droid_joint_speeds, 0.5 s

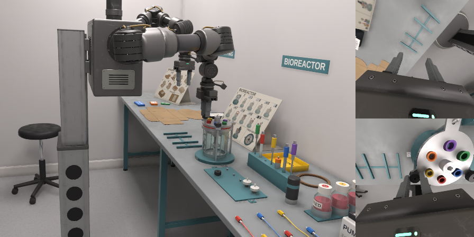R joints 96 -10 -106 79 -74 9 167, 490 62 197, 0 0 -100, 23 -97 0, 25. L joints 122 43 -120 121 -72 15 97, 455 307 308, 0 0 -100, -92 -39 0, 60. Torso joints 806. Base. Camera -116 -1385 552, 30 92 -24, 95 -30 5

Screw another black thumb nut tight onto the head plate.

[0.00, 0.00, 0.00, 0.00, 0.00, 0.00, -0.03, 0.63, 0.00, 0.00, 0.00, 0.00, 0.00, 0.00, 0.00, 0.46, 0.000, 0.000, 0.000, 0.000]
